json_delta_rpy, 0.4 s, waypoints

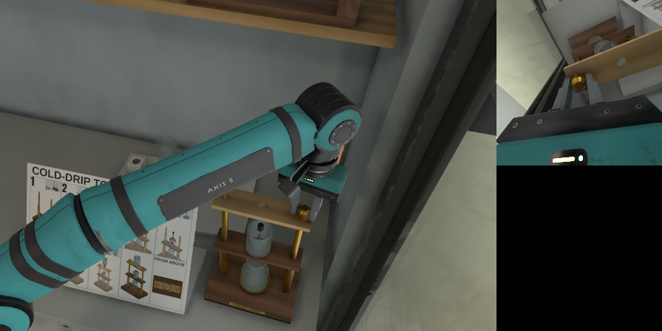R 596 -547 1118, 0 0 -100, 11 99 0, 27. Camera 96 -566 1691, 70 19 -69, 31 -95 5

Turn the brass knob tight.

{"arm": {"position": {"x": 0.8, "y": 0.1, "z": 0.2}, "rotation": {"roll": 0.1, "pitch": 0.1, "yaw": 10.0}, "grip": 0.38}}
